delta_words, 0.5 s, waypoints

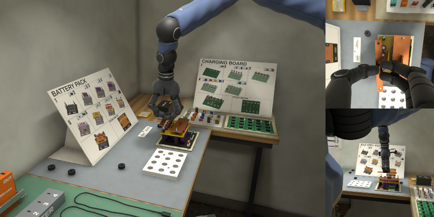R 16 413 990, 0 99 14, 95 4 -32, 0, tips 0 -12 158, 15 9 160, -15 10 160. Base. Camera 1320, 0 35 94, 100 -1 0

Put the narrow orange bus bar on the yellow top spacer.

R right 14 down 5 away 18 tipright 1t500502499i500497499m500497498 B500500500
